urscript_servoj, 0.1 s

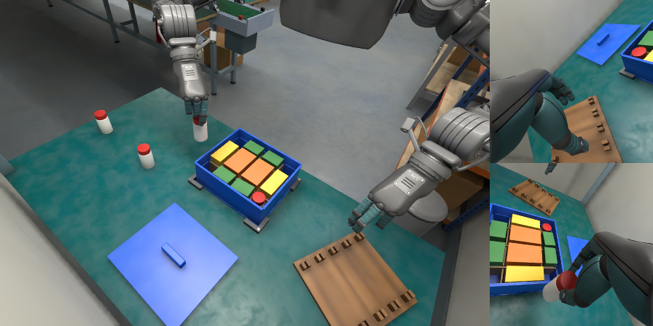R joints 40 54 -43 118 67 -67 1, 492 -171 204, 0 0 -100, 66 75 -1, 18, tips 15 23 124, 15 68 126, 7 45 63, -11 43 56. L joints 44 69 -52 111 65 -53 14, 535 296 178, 0 1 -100, -90 44 0, 70, tips 15 -4 124, 24 -89 126, 7 -89 126, -10 -40 66. Torso joints 398. Base. Camera 922 167 630, -61 -27 -74, -48 87 8
servoj([0.6902, 0.9491, -0.7554, 2.0576, 1.1625, -1.1739, 0.0091]) # right
rq_move(207) # right
set_thumb([0.015, 0.023, 0.124]) # right
set_index([0.015, 0.068, 0.126]) # right
set_middle([0.007, 0.045, 0.063]) # right
set_ring([-0.011, 0.043, 0.056]) # right
servoj([0.7598, 1.2053, -0.9069, 1.9440, 1.1366, -0.9320, 0.2380]) # left
rq_move(70) # left
set_thumb([0.015, -0.004, 0.124]) # left
set_index([0.024, -0.089, 0.126]) # left
set_middle([0.007, -0.089, 0.126]) # left
set_ring([-0.010, -0.040, 0.066]) # left
set_torso([0.398])
set_base([0.000, 0.000, 0.0000])

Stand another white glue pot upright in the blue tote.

servoj([0.7433, 0.7952, -0.8188, 2.0029, 0.9492, -1.2354, 0.2351]) # right
rq_move(248) # right
set_thumb([0.016, 0.036, 0.121]) # right
set_index([0.017, 0.056, 0.123]) # right
set_ring([-0.010, 0.042, 0.056]) # right
servoj([0.7595, 1.2055, -0.9066, 1.9433, 1.1381, -0.9309, 0.2370]) # left
set_base([0.000, 0.000, -0.0001])
